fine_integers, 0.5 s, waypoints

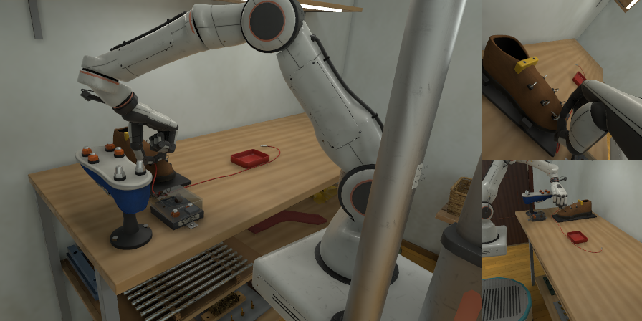R 588 233 73, -9 -2 -100, 28 -96 -1, 0, tips 25 57 154, 26 75 157, 10 64 92, -14 60 81, -31 59 74. Base. Camera -251 546 445, 75 -55 -37, -58 -82 4
58823,23328,7328,31027,4362,-1400,0,2454,5745,15412,2645,7456,15681,961,6366,9163,-1419,6008,8132,-3082,5881,7399,0,0,0

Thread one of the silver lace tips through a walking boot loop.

59013,23379,7352,31070,4336,-1449,0,2483,6045,15297,2706,7120,15487,956,6319,9195,-1432,6023,8087,-3049,5826,7444,4,2,0
